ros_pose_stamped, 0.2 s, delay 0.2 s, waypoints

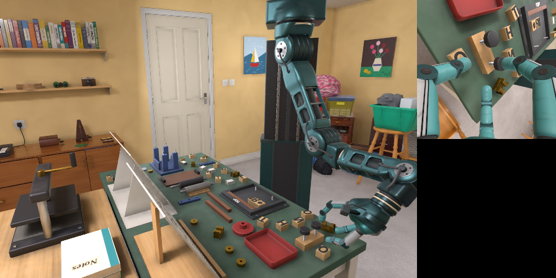R 386 117 79, -40 -60 -70, -91 18 36, 52, tips 0 -34 152, 30 17 153, -29 17 153. Base. Camera 1089 -46 526, -93 -26 -26, -26 97 -3
pose: {position: {x: 0.3858, y: 0.1170, z: 0.0787}, orientation: {x: 0.633, y: -0.668, z: 0.087, w: 0.380}}
gripper: {position: 0.0517}
thumb: {thumb_x: 0.0000, thumb_y: -0.0344, thumb_z: 0.1521}
index: {index_x: 0.0295, index_y: 0.0170, index_z: 0.1527}
middle: {middle_x: -0.0294, middle_y: 0.0170, middle_z: 0.1527}
base: {forward: 0.0000, left: 0.0000, turn_left: 0.000}

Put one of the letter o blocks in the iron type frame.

pose: {position: {x: 0.4184, y: 0.1099, z: 0.0691}, orientation: {x: 0.582, y: -0.695, z: 0.072, w: 0.416}}
gripper: {position: 0.0519}
thumb: {thumb_x: 0.0000, thumb_y: -0.0348, thumb_z: 0.1527}
index: {index_x: 0.0294, index_y: 0.0167, index_z: 0.1524}
middle: {middle_x: -0.0295, middle_y: 0.0169, middle_z: 0.1526}
base: {forward: -0.0001, left: 0.0000, turn_left: 0.000}
